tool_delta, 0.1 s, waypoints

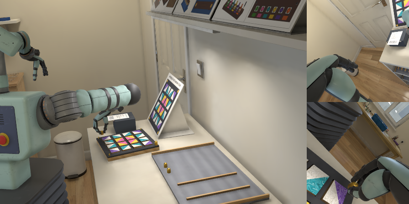R -306 651 1694, -1 100 0, -97 -1 -23, 8, tips 12 29 105, 18 50 105, 3 49 105. L -547 338 1646, 0 100 0, -24 0 -97, 81, tips 13 10 103, 18 -89 104, 3 -90 105. Base. Camera 717, -2 29 96, 100 8 0

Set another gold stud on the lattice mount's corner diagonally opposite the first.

R474520505501499488492t501511497i499493497m500497499 L500500500501500500500 B500500500
